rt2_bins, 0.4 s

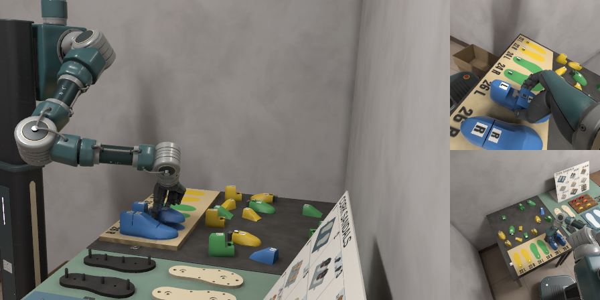R 100 -389 56, -8 24 -97, 93 36 1, 48, tips 15 14 124, 24 75 125, 7 78 125, -10 43 56, -22 42 50. Base. Camera -818 -1234 511, 81 55 -21, 57 -82 4

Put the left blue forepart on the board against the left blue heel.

0 128 128 120 128 128 128 167 128 128 128 128 128 128 128 128 128 128 128 128 128 128 128 128 128 128
